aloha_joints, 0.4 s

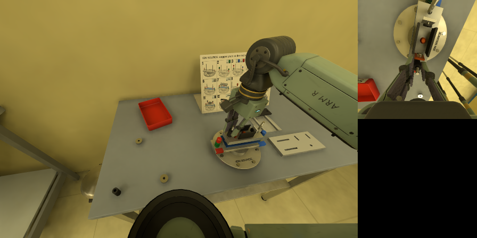R joints 97 108 -63 121 -59 103 -83, 524 -180 990, -2 2 -100, -91 -41 1, 16. Torso joints 597. Base. Head 2 45. Camera 237 3 1328, 70 2 -71, 3 -100 0
[1.697, 1.887, -1.101, 2.108, -1.022, 1.790, -1.444, 0.13, 0.597, 0.000, 0.000, 0.000, 0.031, 0.793]

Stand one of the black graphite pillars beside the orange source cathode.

[1.698, 1.879, -1.110, 2.119, -1.033, 1.782, -1.442, 0.22, 0.597, 0.000, 0.000, 0.000, 0.031, 0.793]
